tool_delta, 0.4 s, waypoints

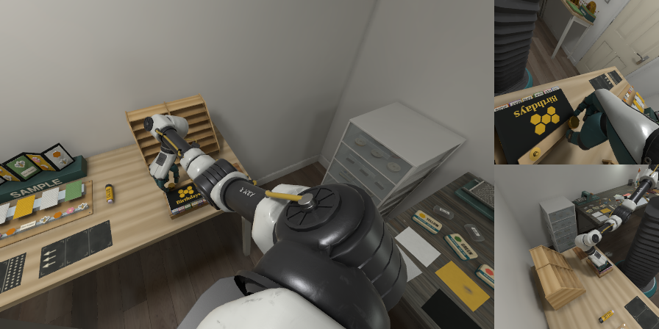R -285 630 464, 1 100 0, -54 0 -84, 18, tips 15 23 125, 15 70 126, 6 43 74, -10 40 66, -21 39 60. Base. Head -55 48. Camera 710, 0 74 67, 100 0 0

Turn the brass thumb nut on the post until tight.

R499501500500500505490t500508500i500493500m500500500l500500500 B500500500
